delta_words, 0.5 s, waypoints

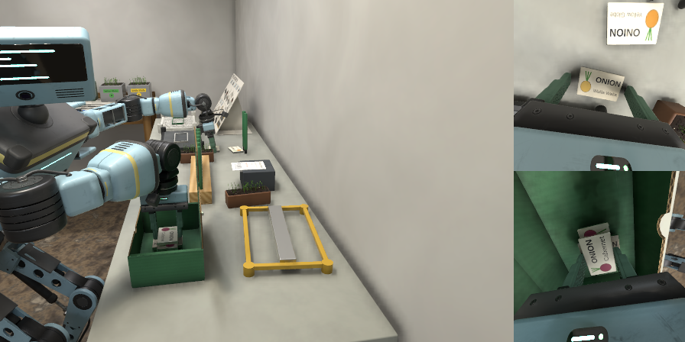R -225 491 839, 0 100 0, -98 0 -18, 49. L -196 512 1640, 17 98 2, 14 0 -99, 98. Base. Camera 1307, 0 36 93, 100 0 0

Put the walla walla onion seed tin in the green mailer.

R right 0 open 17 L right 0 close 35 B500500500
